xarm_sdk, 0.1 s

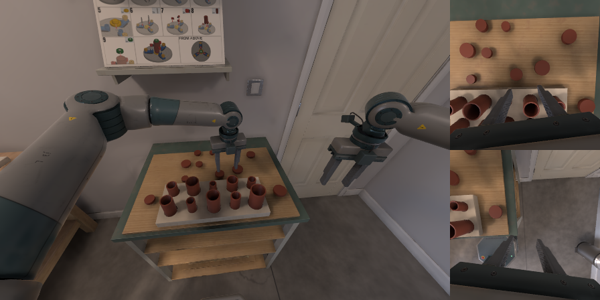R 428 -420 183, 0 0 -100, -21 -98 0, 62. L 600 -68 115, 8 1 -100, 12 -99 0, 68. Base. Camera 140 -12 594, 77 -8 -64, -10 -99 0
right.set_servo_cartesian([428.0, -420.4, 183.0, 179.9, 0.1, -11.9])
right.set_gripper_position(410)
left.set_servo_cartesian([599.8, -68.4, 115.1, -179.8, -4.5, 7.0])
left.set_gripper_position(451)
base.move(0.0, 0.0, 0.0)

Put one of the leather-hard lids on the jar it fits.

right.set_servo_cartesian([428.1, -420.4, 182.9, 179.9, 0.1, -11.9])
left.set_servo_cartesian([634.8, -42.5, 77.1, -180.0, -0.8, 7.0])
base.move(-0.1, 0.2, 0.0)
